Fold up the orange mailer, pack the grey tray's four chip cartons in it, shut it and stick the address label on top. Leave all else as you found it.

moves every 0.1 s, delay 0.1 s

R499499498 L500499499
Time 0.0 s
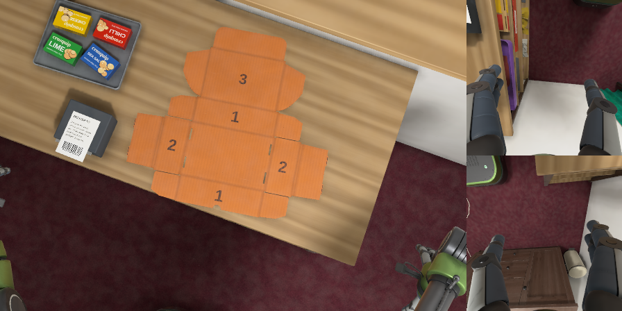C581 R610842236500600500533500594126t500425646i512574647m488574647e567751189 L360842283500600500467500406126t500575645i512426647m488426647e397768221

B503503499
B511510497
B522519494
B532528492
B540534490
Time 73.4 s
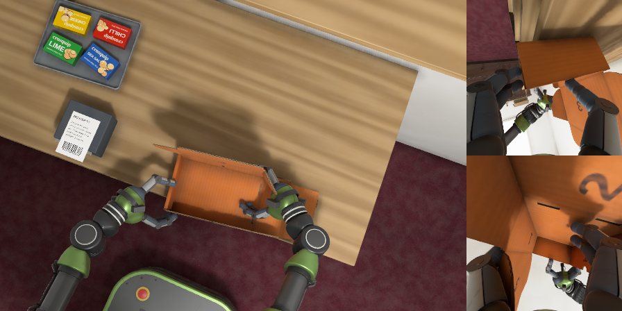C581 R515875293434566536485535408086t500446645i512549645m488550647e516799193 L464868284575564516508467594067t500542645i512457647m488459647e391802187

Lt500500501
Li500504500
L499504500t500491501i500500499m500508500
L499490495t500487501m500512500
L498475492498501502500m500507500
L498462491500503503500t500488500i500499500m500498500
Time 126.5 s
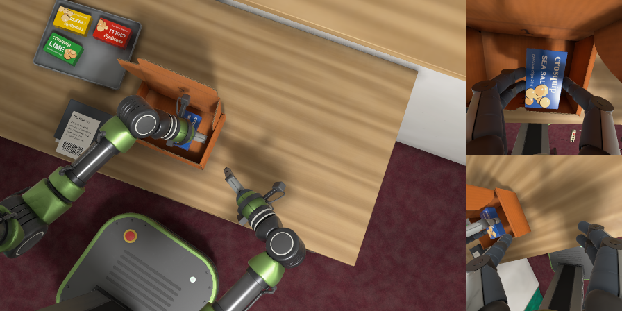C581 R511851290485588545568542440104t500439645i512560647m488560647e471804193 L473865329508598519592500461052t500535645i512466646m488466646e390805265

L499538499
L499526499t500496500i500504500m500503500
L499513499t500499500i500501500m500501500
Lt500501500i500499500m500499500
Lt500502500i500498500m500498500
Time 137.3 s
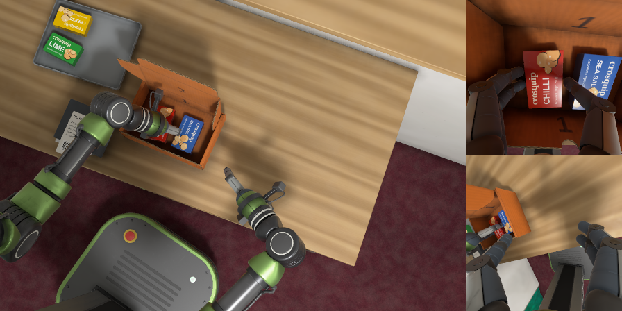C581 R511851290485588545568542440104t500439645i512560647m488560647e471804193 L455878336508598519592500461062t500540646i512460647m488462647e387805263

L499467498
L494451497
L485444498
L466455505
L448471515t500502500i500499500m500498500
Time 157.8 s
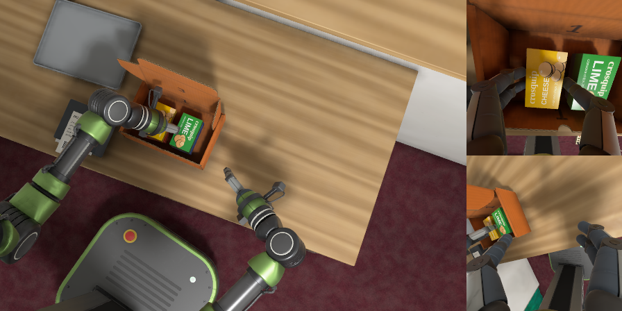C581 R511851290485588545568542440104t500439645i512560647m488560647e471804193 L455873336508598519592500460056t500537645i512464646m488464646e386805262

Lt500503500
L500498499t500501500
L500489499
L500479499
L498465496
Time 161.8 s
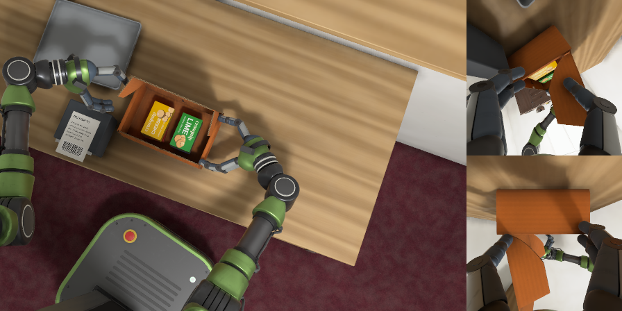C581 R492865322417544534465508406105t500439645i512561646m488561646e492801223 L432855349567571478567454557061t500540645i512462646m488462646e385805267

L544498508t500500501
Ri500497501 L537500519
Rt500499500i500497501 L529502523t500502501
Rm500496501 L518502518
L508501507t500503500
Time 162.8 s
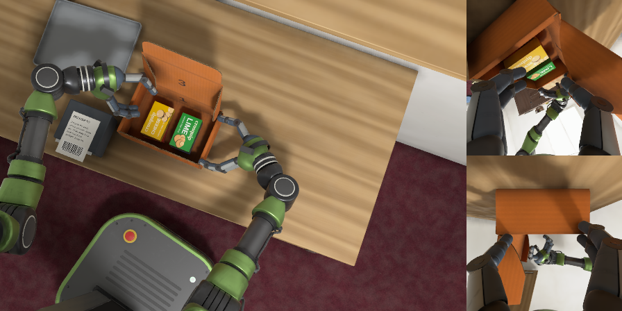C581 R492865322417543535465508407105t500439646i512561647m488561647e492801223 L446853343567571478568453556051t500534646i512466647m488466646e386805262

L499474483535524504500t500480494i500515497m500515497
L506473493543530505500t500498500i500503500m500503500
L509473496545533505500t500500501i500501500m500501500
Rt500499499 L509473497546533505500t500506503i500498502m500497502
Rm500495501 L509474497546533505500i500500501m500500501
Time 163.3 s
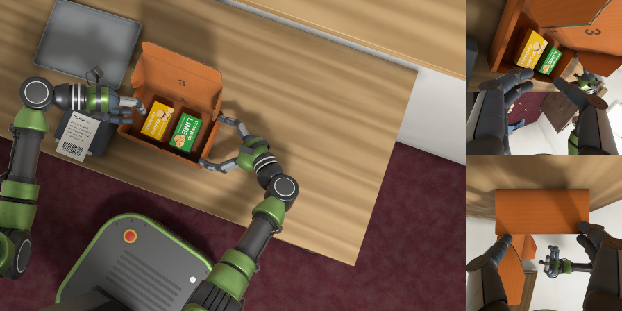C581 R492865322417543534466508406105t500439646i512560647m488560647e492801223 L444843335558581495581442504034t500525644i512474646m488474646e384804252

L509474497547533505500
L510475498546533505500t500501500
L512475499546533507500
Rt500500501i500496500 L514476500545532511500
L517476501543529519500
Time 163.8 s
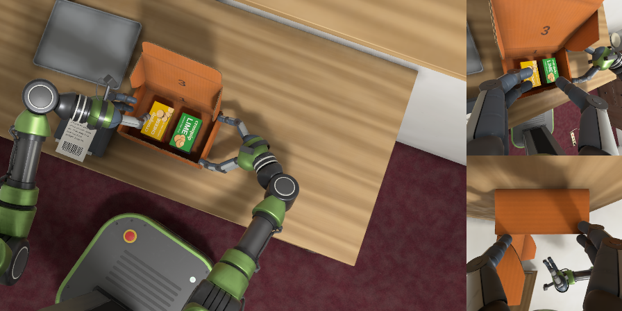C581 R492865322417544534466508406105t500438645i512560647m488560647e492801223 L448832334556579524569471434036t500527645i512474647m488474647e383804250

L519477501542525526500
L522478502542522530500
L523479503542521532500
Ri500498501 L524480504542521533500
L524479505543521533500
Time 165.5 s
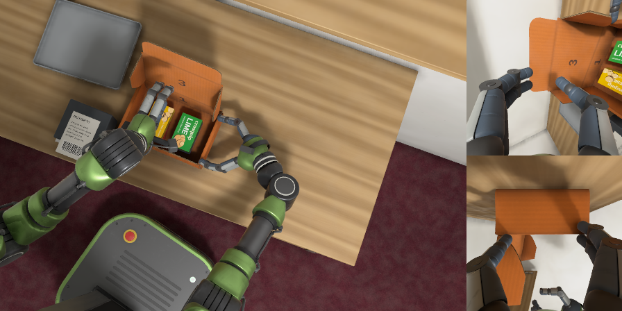C581 R492865322417544534466508406104t500439645i512559647m488560646e492800223 L465812337535547581481588457036t500527645i512474647m488474647e382805259

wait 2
Ri500500499
Rm500493501
hold
Rm500493502 L504501508
Ri500501500 L510503524
L517504540
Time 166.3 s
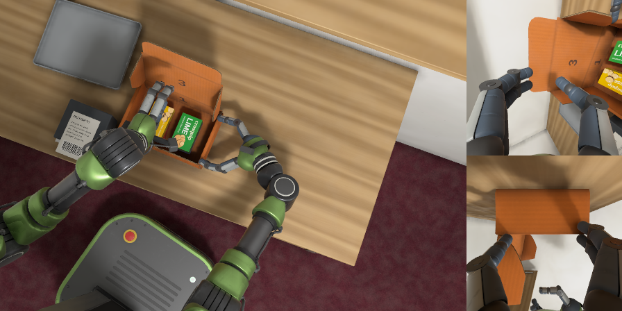C581 R492865322417543534466508406104t500439646i512559646m488560646e492801223 L465813337534547581481588457036t500527645i512474647m488474647e382805259

L521504551
L523504554
L523504554
L520511547
L512527530502500499500
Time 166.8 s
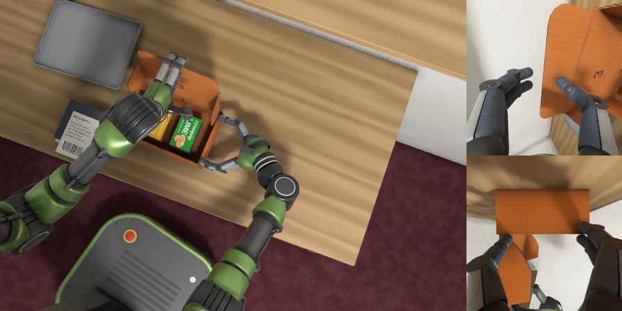C581 R492865322417543534466508406104t500439646i512560646m488560646e492801223 L473814356534547581481588457037t500527645i512474647m488474647e395804269

L504538511504500498500t500499500i500501500m500501500
L496536492506500497500t500494499i500505499m500505499
L492526481507501497500t500491498i500509498m500509498
Rm500493502 L489522474507501497500t500494498i500511497m500511497
L488524472506500498500t500497499i500515497m500515497
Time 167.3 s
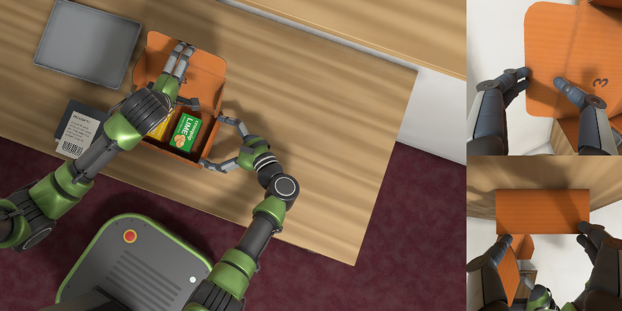C581 R492865322417543534466508406104t500439646i512560646m488560646e492800223 L476824362536540585485592463038t500522644i512466648m488466648e394804268

L487525471505500498500t500499499i500520496m500520496
L488527474506500498500t500499500i500524496
L491529480507500498500t500499500i500529495m500529495
L495532491509500498500t500501501
Rt500501500 L500535504510500497500t500501501i500536495m500536495
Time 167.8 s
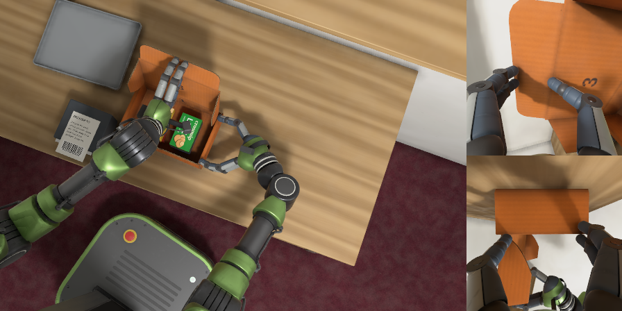C581 R492865321416544534466508406105t500438645i512560646m488559647e493800224 L472827352538524589491597477047t500514641i512450648m488450648e382805258

Rm500495501 L504538512509501497500i500539495m500539495
Rt500502500 L505541514506501499500t500501500i500542495m500542495
Rm500496501 L503545510502501501500t500499500i500545495m500546495
Rt500503500 L500544504500500502500t500501499i500538495m500539495
L502523502t500525505i500491501m500491501
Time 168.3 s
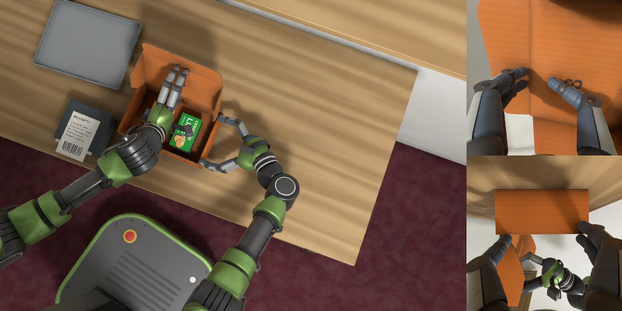C581 R492865322416543534466508406104t500439645i512560646m488560647e493801224 L473839355539509592496600492021t500513641i512475646m488475646e381805258

L500514500t500531505
L500507500t500530503
Rt500501501 Lt500521500
Lt500515500
R501501501500500500500 L501501502t500510501
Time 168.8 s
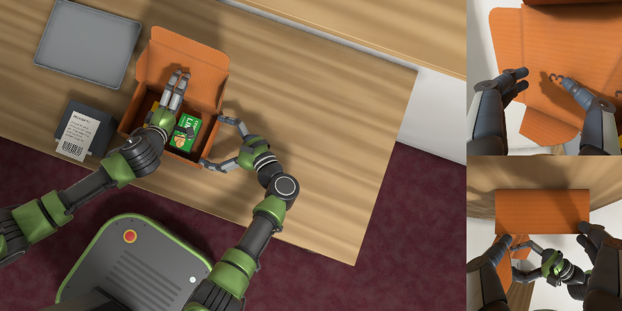C581 R492865322416544534466508406104t500439645i512560646m488560647e493800224 L473845355539508592497600492055t500539645i512467647m488467647e382805258

Lt500507501
Lt500505501
Lt500502501
R499501499m500503499 Lt500494500
R498502498m500504499 Lt500490500
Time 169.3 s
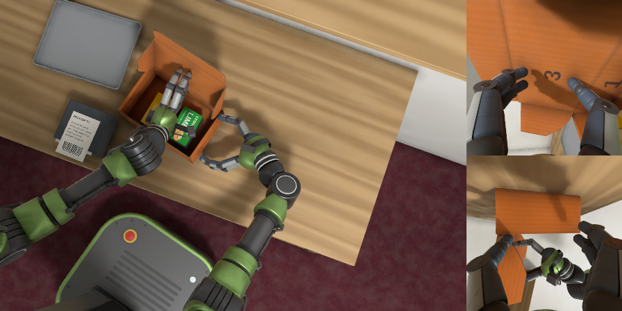C581 R493865323416543534466508406100t500440646i512560646m488555648e493801223 L473845356539509592496600492063t500547646i512467647m488466647e382805259

R498507496499501498500m500504499 L497498496t500490500
R497512494498501497500t500500501 L496497496
R497513494498501497500
Rt500501500 L498499498
R499512497m500501500 Lt500499499
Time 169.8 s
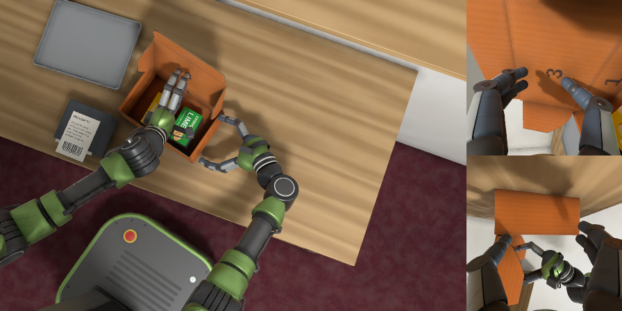C581 R492866322418545535466511407106t500437646i512560646m488559647e492801222 L472844355539509592496600492052t500536646i512466647m488466647e381805258

Rt500504501
Rt500505501
Rt500506501
hold
Rt500506501
Rt500507502 L500500499
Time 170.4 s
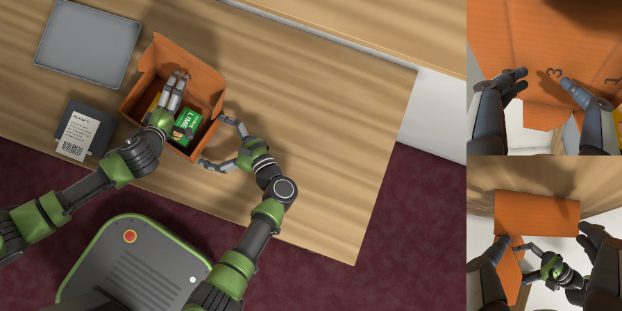C581 R492866322418545536466513407106t500437645i512560646m488560647e492801222 L472844354539509592496600492051t500535645i512466647m488466647e381805258

hold
Rt500507502
Rt500508502 L501500500
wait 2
R499508496490500502500t500508501 L479507492492505504500t500492500i500509500m500509500
R499506496487499503500t500509501 L459514483483510509500t500497500i500503500m500503500
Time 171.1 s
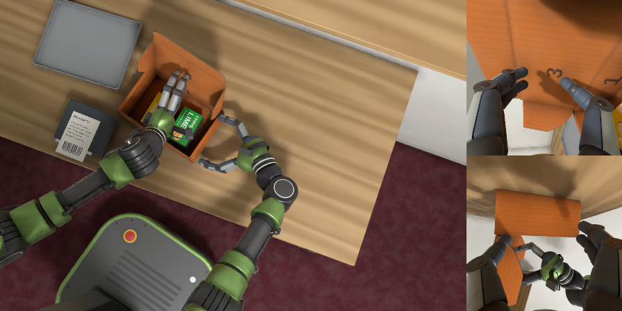C581 R492866322418545536466513407106t500437645i512560646m488560647e492801222 L472844354539509592496600492051t500534645i512467647m488467647e381805258

R500504496484498504500 L442519475476514513500t500487497i500511498m500510498
R499504496483498504500t500509502 L440520473474515514500t500495500i500506500m500505500
L443520473472512516500m500505500
R499508495t500510502 L448521475470508518500t500496500i500504500m500504500
R499509495492499502500 L456522478471504518500t500484495i500513496m500513496
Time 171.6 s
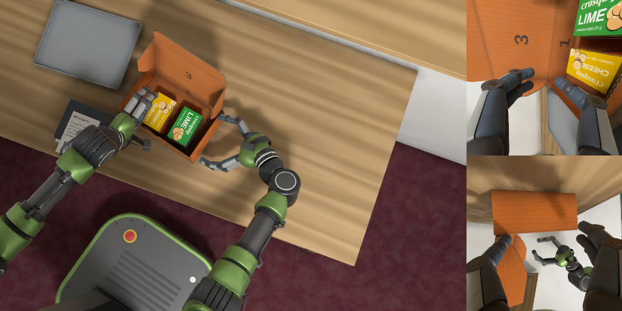C581 R492864322416545529468502405106t500437645i512560646m488560647e493800224 L449853344549547574474588461032t500525645i512477647m488476646e371802245

L463526482474502517500t500497499i500503499m500503499
R498510495t500511502 L476531489483500512500t500505502i500496501m500497501
L487536494491500507500
Rt500511502 L494535495
L495536493499498502500t500514505
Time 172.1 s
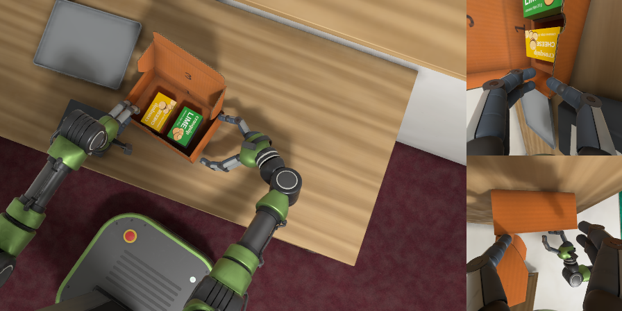C581 R493864322415545528469501405106t500437645i512560646m488560647e493800225 L437864337540573556458569440013t500508639i512478646m488478646e375803245

L497529486499494501500t500525509
Rt500513503 L499523478498490501500t500533513
Rt500514503 L501518471497487501500t500542515
L506504473500486500500t500514504
L506499469500486500500t500497500i500501500
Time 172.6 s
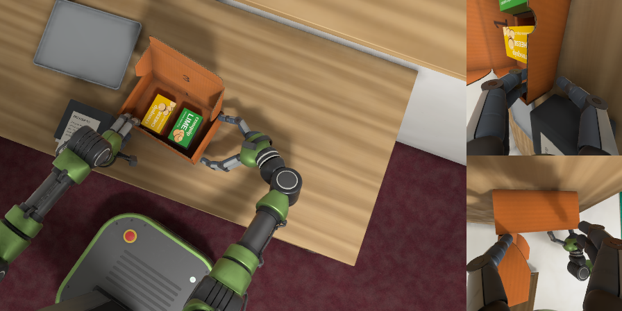C581 R493864322415545529468501405103t500440646i512560646m488560647e493800225 L436872330533574559465567435039t500532647i512476647m488476647e372802243

Rt500510501 L506499470500487500500t500491499
R496514494496500499500 L504500479500491500500m500502500
R496516495500500498500t500509501 L502500490500495500500t500502499i500495500m500496500
R497519495503500497500 L502497502500499500500t500509500i500489500m500490500
R497519495503500498500t500507501 L503491508501501500500i500488499m500489499
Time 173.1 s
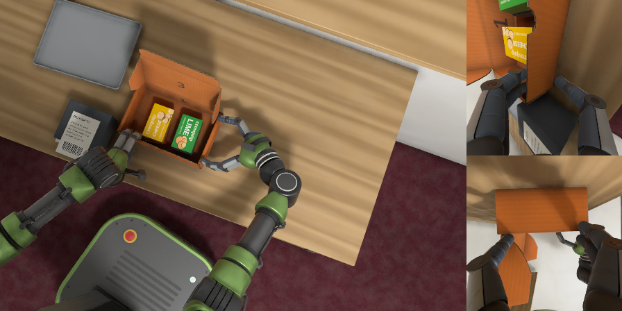C581 R493865322416545531468506405102t500441646i512560646m488560647e493800224 L438872321524574563474567431036t500527646i512474647m488474647e365801244

R497518496500500498500 L506474510504501498500t500505500i500494500m500493500
Rt500506501 L510457510507501497500i500499500m500498500
Rt500505501 L520443514509500496500m500501500
Rt500504501 L530437521509500497500
Rt500504501m500499501 L538435527509500497500
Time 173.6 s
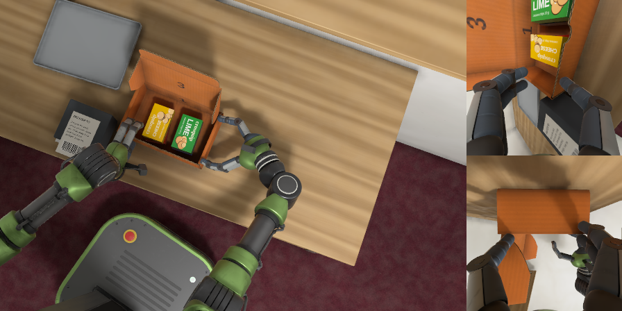C581 R493865322416544533468508406101t500442646i512560646m488560646e494800225 L442857325527568568476573437051t500534646i512466647m488466647e365801244

Rt500503501 L540435529508500497500
L541435529508500497500
Rt500502501 L541435529508500497500
L541435530508500497500
Rt500501500 L539438529508500497500
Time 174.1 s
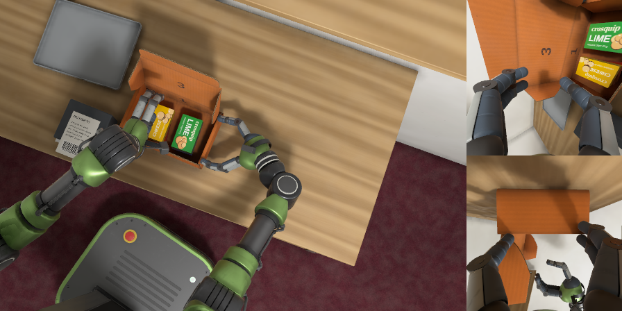C581 R493865322416543533468508406101t500442646i512560646m488560646e494800225 L459829337530558576479582446050t500534646i512467647m488466647e377804255

L527456521
Rt500501500 L515478511503500499500
Rt500499500
L501500502
hold
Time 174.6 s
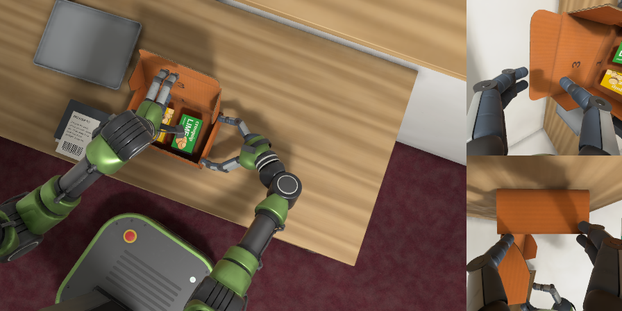C581 R493865322416543532468508406102t500441646i512560646m488560646e494800225 L467815343531552579481585451050t500534646i512467647m488467647e389805263

Rt500499500m500500501
Rt500498500
hold
L501502503
Rt500497500m500501501
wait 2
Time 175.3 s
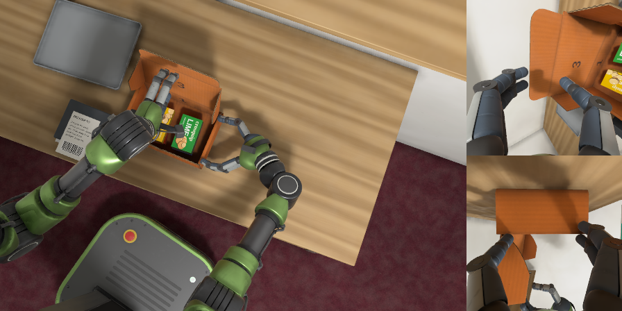C581 R493865322416543532468508405102t500440646i512560646m488559647e494800225 L467815343531552579481585451050t500534646i512467647m488467647e389805263

Rm500502501
Rt500496499
hold
R497514497495501498500m500503500 L504502509
R496509496487502501500 L509502522498501500500
R495506497483503504500t500496499 L514501534498502501500
R496506498m500501499 L517501542497502501500
R497510499491503501500m500499499 L516509537498502501500
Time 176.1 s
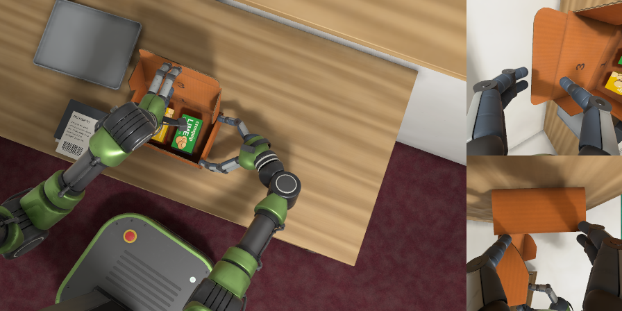C581 R492864321415544530468502405107t500437645i512560646m488561647e493800224 L469815348532553579481585450050t500534646i512467647m488467647e392805266

R498514498498502498500t500499501 L510525523501501500500
R498517498502501496500t500499501 L504533509503501499500
R498519498504501496500 L500526501
R498518498503501496500
hold
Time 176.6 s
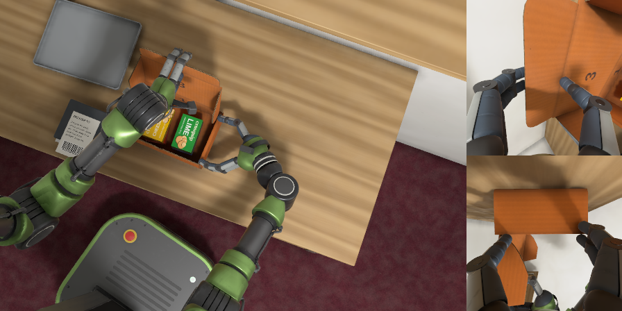C581 R492865321417544534466508406105t500438646i512560646m488560646e492801222 L474823357533553578480585451050t500534646i512467647m488467647e396804269

Rt500499500m500499501 L500502501
Ri500499501
Ri500498501
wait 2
Ri500497501m500498501 L500504500506500497500
Rt500499499m500497501 L500508499513500494500
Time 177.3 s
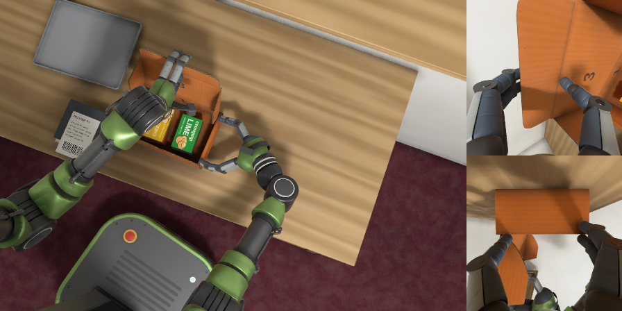C581 R492865322417543535465508407106t500439646i512561646m488561646e492801222 L473824357533552579480585452050t500534646i512467647m488467647e395804269

L499512498519500492500
Ri500496501 L499512498522500491500
Rm500497502 L499513498522500491500
Rm500497502 L499514499522500491500
Ri500496501m500497502 L500516500522500491500t500502500i500503500m500503500
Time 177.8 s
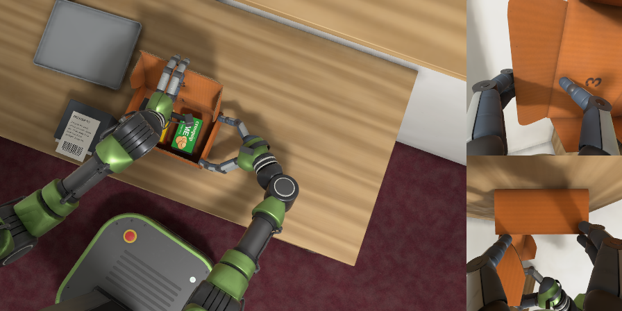C581 R492865321417544534466508406106t500438645i512561647m488561646e492801223 L473827356537524589491597477051t500532646i512464647m488464647e386805261

L500518502522500491500
Rt500500501m500497501 L501523503519500492500t500504500i500505500m500505500
L501528504515500494500i500506499m500506499
Rt500501501 L502531503506500498500t500504500
R498516499m500497501 L501531503498500501500t500496499i500504499m500504499
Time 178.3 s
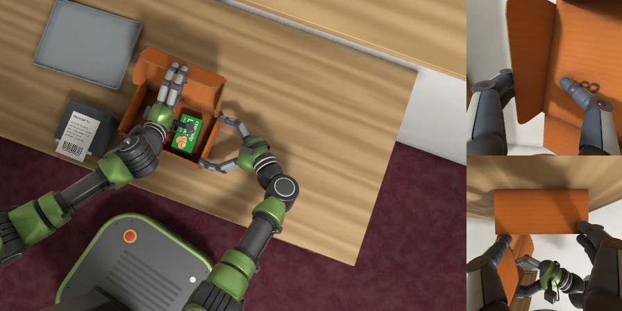C581 R492865321417544534466508406105t500438646i512560647m488560647e492801223 L473833356538494592502600505054t500535645i512464647m488464647e381805258

L501530502489500505500t500489498i500507499m500507499
L500529501483500507500t500483496i500512498m500512498
Rm500496501 L500522501485500506500t500485497i500514498m500514498
Rt500501500 L500514501t500509502i500502500m500502500
L500508502496500502500i500498501m500498501
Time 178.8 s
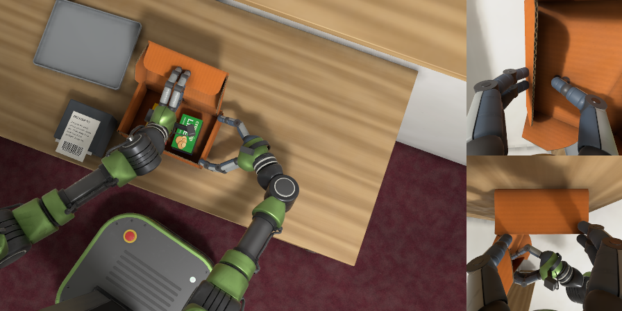C581 R492865321417543534466508406105t500438646i512560647m488561647e492801223 L473843356538510592497600491032t500519642i512470646m488470646e383805259

Li500497501m500497501
Rt500501500
Lt500503501
Ri500497500 L500500501495500502500t500511501i500495500m500495500
Rm500495500 L497493495487500506500t500522500i500485499m500485500
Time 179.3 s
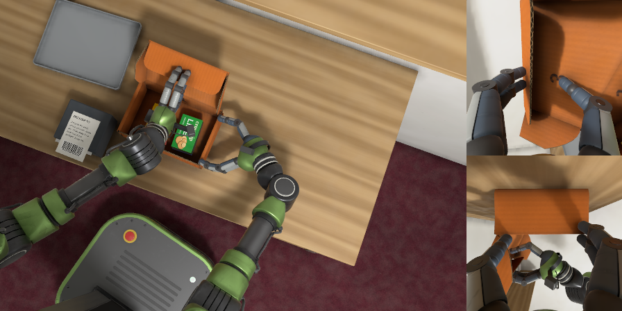C581 R492865322417543534466508406105t500438645i512560647m488561647e492801223 L473844356538511592496599489052t500533645i512464647m488464647e383805259

Rt500502501 L496484492478500509500t500526499i500481499m500481499
Rm500495501 L497477494472500511500t500514499i500484498m500484498
Ri500497501 L502477502471500512500t500502500i500490499m500490499
L508485515474500511500t500496500i500501500m500501500
Rm500494501 L511497523479500509500i500505501m500505501
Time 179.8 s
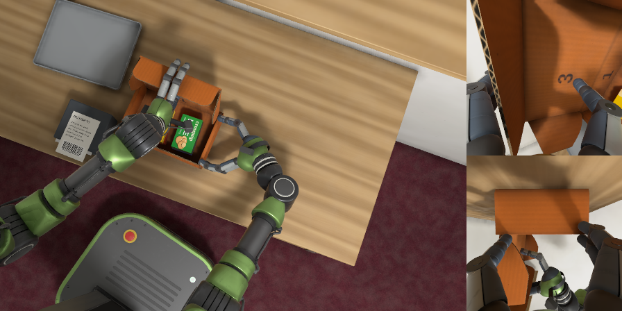C581 R492865322417544535465508407105t500438645i512560646m488561646e492801223 L472837353535544583483590459096t500555645i512442646m488442646e386805261

L510512522484500506500t500498500i500506501m500506501
Rm500493502 L506519515490500504500m500504500
L503516508i500502500
L501509504498500501500
Ri500496502 Li500501500
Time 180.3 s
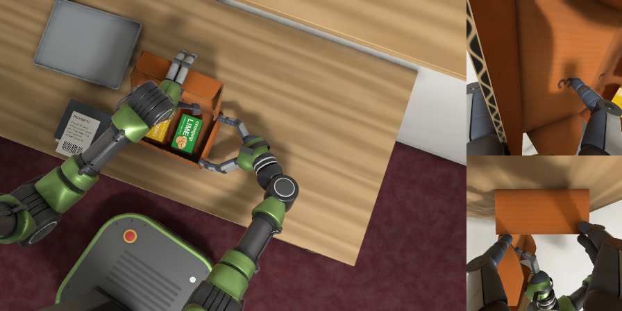C581 R492865322417543535465508407105t500439646i512560646m488561646e492801223 L474841359531561573477580444087t500552645i512448647m488449646e398803272

hold
Rm500492502 Li500501500
Rt500502500i500496501 L501502501
L497503492502500499500t500500501
L492504479504500498500
L487505468505500497500
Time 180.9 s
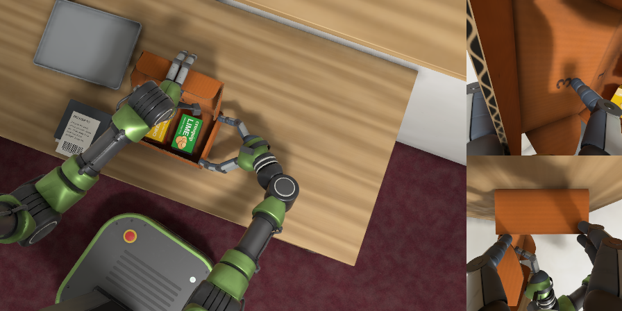C581 R492865322417544534466508406105t500439645i512560647m488561647e492801223 L474842359531561573477580444086t500552645i512449647m488449646e397803271

Rt500502501m500491501 L485504464504501496500
L485504462501501495500t500500499
L486504462498501494500
Rt500503501 L486504462492503491500
L487504463486504488500i500499500
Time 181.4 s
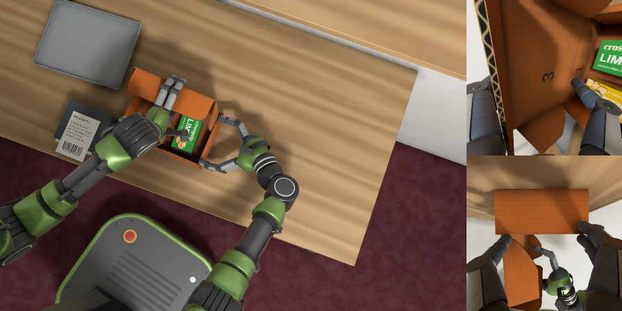C581 R492865321417544534466508406105t500438645i512560647m488561646e492801223 L468843343535556575481583447086t500552645i512449647m488449646e384805260

Rm500491502 L487503465480506485500
L487503468477506483500
L486503473474506483500m500501501
L485503477472505483500
L485503481470504485500
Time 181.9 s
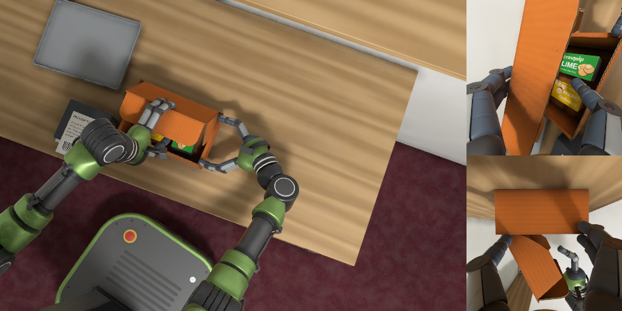C581 R492865322417544534466508406105t500438645i512560647m488561647e492801223 L463844328552565556493568427088t500552645i512449647m488447646e374803250

Rt500504501m500490501 L484503483469502487500i500501500m500505500
L485506483469500494500m500506500
L487509484470499501500m500506500
L495512494476499505500m500506500
L503513507483499505500m500506500
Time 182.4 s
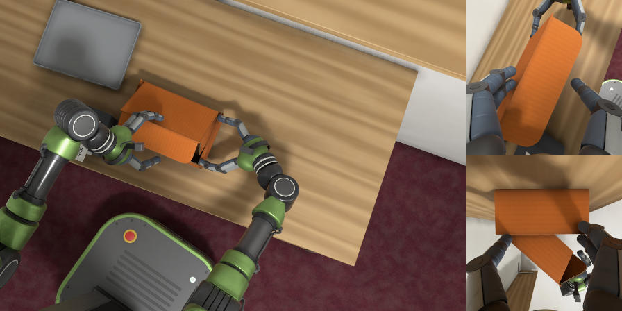C581 R492865322417544534465508406105t500438645i512560647m488561646e492801223 L456846319563574523498532405088t500552645i512449647m488447647e378804248

Rm500489502 L509514517492498503500
L511515521499497501500
L509517520505496499500
L507517518508494498500
L505517517508492499500m500501501
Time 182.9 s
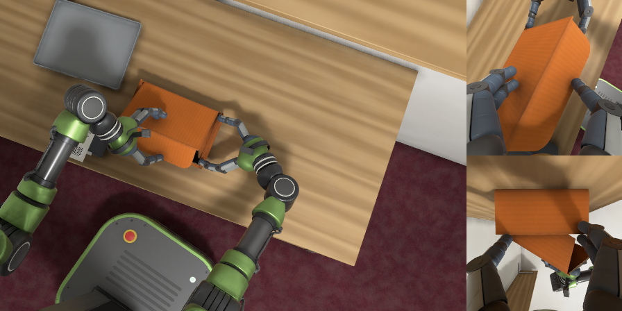C581 R492865322417544534465508406105t500438645i512560647m488561646e492801223 L458851323560578516500520402086t500553645i512449647m488451646e383805257

Rt500505501 L505516516505491503500
L505512513500493506500t500498501m500500501
L504508509495496508500
Ri500496500m500488501 L503505505492498508500t500497501
L502504503490499509500
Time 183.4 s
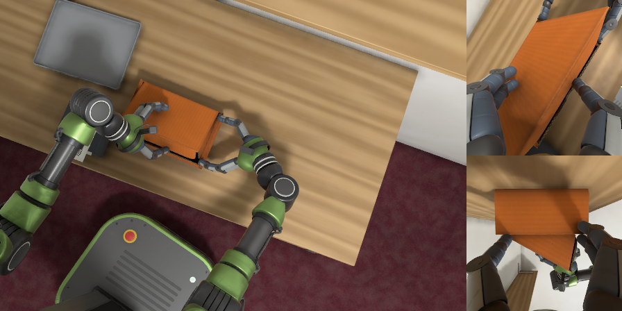C581 R492865321417544534466508406105t500438645i512560647m488561647e492801223 L460856328555580526508525404087t500554645i512449647m488450647e384805258

L502505502490500509500t500496500m500501500
Rm500488502 L502505502489500509500t500497500i500502500m500502500
Rt500506501i500497501 L503505494492503510500t500494500i500505500m500506500
L504505485496506511500m500506500
L500509476507509511500t500494500i500504500m500508500
